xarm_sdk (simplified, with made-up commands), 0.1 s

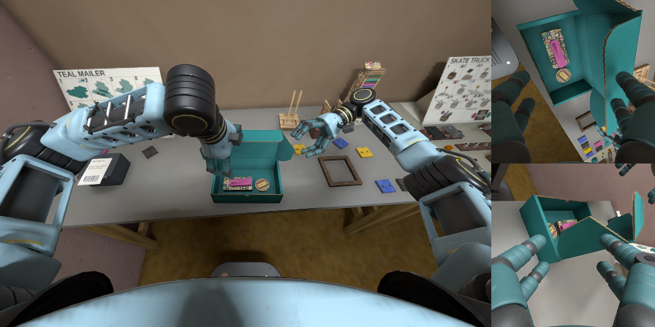R 500 -190 996, -39 81 -45, 34 58 74, 59, tips 19 -38 131, 19 37 131, -19 38 131, -19 -38 131. L 402 44 1068, 34 -14 -93, 91 -21 37, 96, tips 18 56 131, 19 -56 131, -19 -56 131, -19 56 131. Base. Head 0 54. Camera 129 0 1406, 58 0 -82, 0 -100 0
right.set_servo_cartesian([500.3, -190.4, 995.6, 121.2, -29.8, -171.2])
right.set_gripper_position(449)
right.move_thumb(18.7, -37.8, 131.1)
right.move_index(18.6, 37.5, 131.4)
right.move_middle(-18.6, 37.7, 131.2)
right.move_ring(-18.6, -38.0, 131.2)
left.set_servo_cartesian([401.6, 44.0, 1067.6, 158.6, 2.9, 75.8])
left.set_gripper_position(728)
left.move_thumb(18.2, 55.9, 131.2)
left.move_index(18.6, -56.1, 130.8)
left.move_middle(-18.6, -56.3, 130.9)
left.move_ring(-18.6, 56.2, 131.4)
base.move(0.0, 0.0, 0.0)
head.move(0.0, 54.4)

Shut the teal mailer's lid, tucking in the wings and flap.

right.set_servo_cartesian([501.3, -188.8, 996.1, 120.7, -29.8, -171.2])
right.set_gripper_position(453)
right.move_thumb(18.7, -38.0, 131.1)
right.move_index(18.6, 37.8, 131.4)
right.move_middle(-18.6, 38.1, 131.2)
right.move_ring(-18.6, -37.6, 131.2)
left.set_servo_cartesian([409.5, 75.3, 1071.8, 173.1, 8.5, 91.8])
left.set_gripper_position(727)
left.move_thumb(18.1, 55.9, 131.2)
left.move_index(18.6, -56.2, 130.8)
left.move_middle(-18.6, -56.6, 130.7)
